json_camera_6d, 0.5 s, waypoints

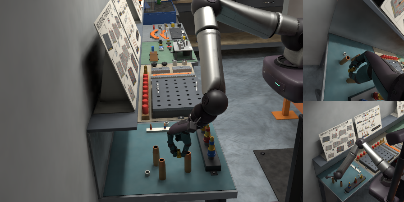R 94 174 1078, 5 90 44, -85 -19 49, 8, tips 14 33 124, 24 58 127, 6 55 125, -10 41 58, -21 40 53. Base. Camera 753, -6 -89 -45
{"arm": {"position": [0.094, 0.174, 1.078], "rotation": [-0.519, 0.403, -0.754, -0.853, -0.190, 0.487], "gripper": 0.008, "thumb": [0.014, 0.033, 0.124], "index": [0.024, 0.058, 0.127], "middle": [0.006, 0.055, 0.125], "ring": [-0.010, 0.041, 0.058], "little": [-0.021, 0.040, 0.053]}, "base": [0.000, 0.000, 0.000]}

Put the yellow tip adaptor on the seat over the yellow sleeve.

{"arm": {"position": [0.145, 0.107, 1.169], "rotation": [0.389, 0.391, -0.834, -0.920, 0.215, -0.328], "gripper": 0.000, "thumb": [0.017, 0.050, 0.119], "index": [0.022, 0.046, 0.122], "middle": [0.006, 0.050, 0.122], "ring": [-0.010, 0.042, 0.056], "little": [-0.022, 0.042, 0.051]}, "base": [0.000, 0.000, 0.000]}
